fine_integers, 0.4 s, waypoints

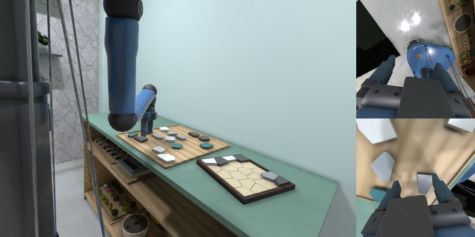R 405 -287 814, 0 -1 -100, -96 28 0, 77. L 321 225 817, 0 0 -100, 0 -100 0, 94. Base. Camera -563 -367 1133, 97 -8 -23, -6 -99 11
40531,-28716,81419,18840,-25047,44,7650,32114,22513,81722,-31408,0,4,9400,0,0,0

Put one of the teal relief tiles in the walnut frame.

45078,-21414,80216,16925,-26510,15,7650,32156,22460,81718,-31416,0,4,9400,18,12,3
